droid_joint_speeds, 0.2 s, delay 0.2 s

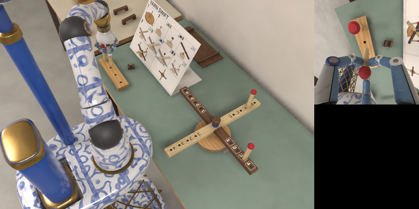R joints -82 43 -26 80 21 61 98, 284 496 138, 0 0 -100, 69 -72 0, 11, tips 0 -16 131, 10 5 132, -12 7 132. Torso joints 586. Base. Camera -27 -501 1103, 29 51 -81, 85 -52 -2

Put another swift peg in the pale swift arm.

[0.06, -0.49, -0.14, 0.72, -0.13, -0.22, -0.13, 1.00, 0.000, 0.000, 0.000, 0.000, 0.000, 0.000, 0.000, 0.000, 0.000, 0.000, 0.000, 0.000, 0.00]
